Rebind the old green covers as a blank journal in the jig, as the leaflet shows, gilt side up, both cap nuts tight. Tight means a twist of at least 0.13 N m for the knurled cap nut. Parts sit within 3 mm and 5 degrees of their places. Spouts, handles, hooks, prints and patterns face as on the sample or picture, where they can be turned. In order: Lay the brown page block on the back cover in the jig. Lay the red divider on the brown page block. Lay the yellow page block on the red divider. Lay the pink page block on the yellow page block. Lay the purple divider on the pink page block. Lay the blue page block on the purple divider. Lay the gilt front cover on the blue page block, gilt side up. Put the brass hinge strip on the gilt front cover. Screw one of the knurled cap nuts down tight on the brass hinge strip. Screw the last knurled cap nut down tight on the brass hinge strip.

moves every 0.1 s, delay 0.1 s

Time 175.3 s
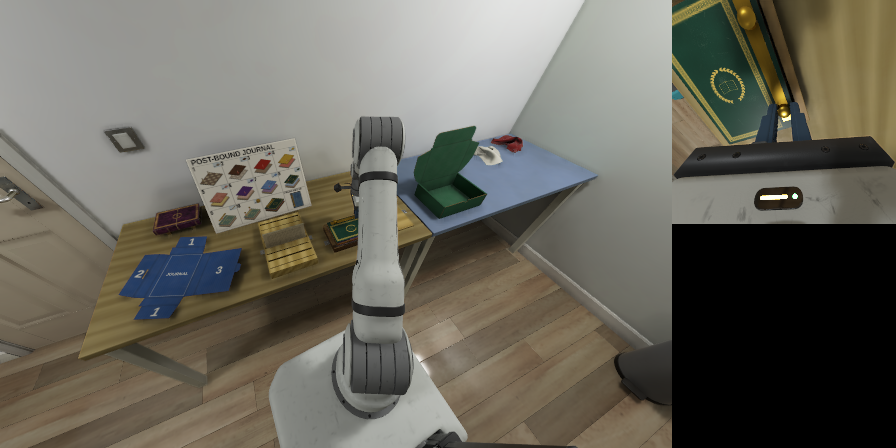C547 R522673427500600500505500600016e521554357

R501500499500522500500
R500499499499510500500
hold
hold
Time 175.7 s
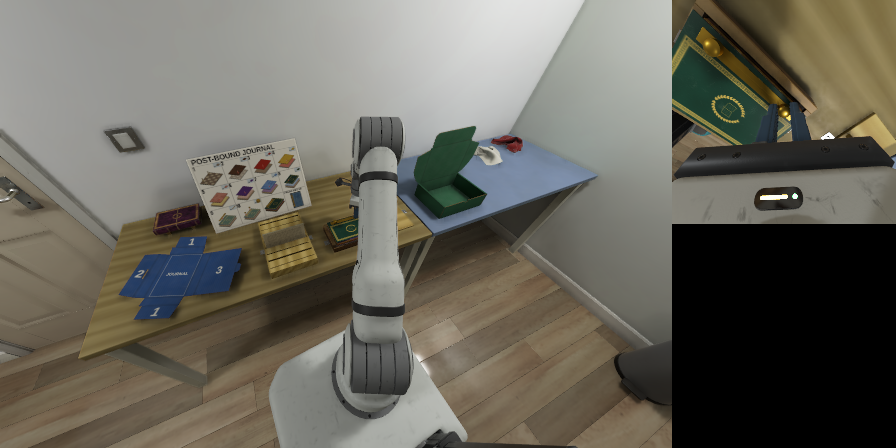C547 R522673427500600500532500595015e521554357

R500499499500500500510
R500499499500500500509
hold
hold
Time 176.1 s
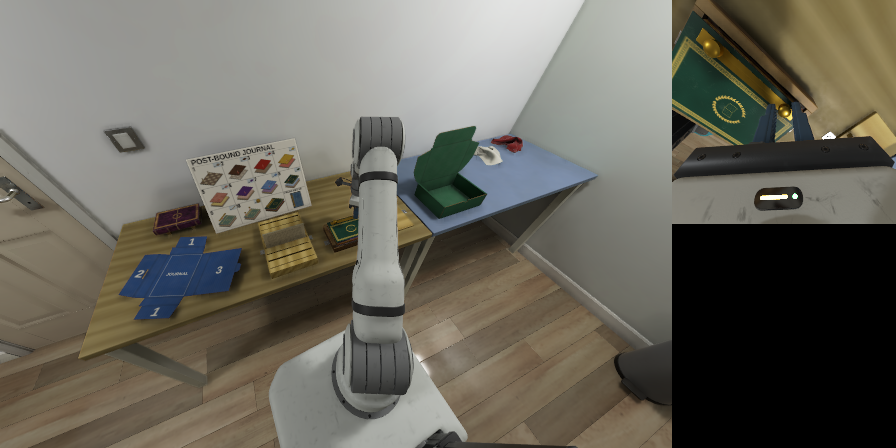C547 R522673427500600500533500595025e521554357

R500500500500498500500
R500500500500488500500
R500500499500476500500
R500500500500462500500
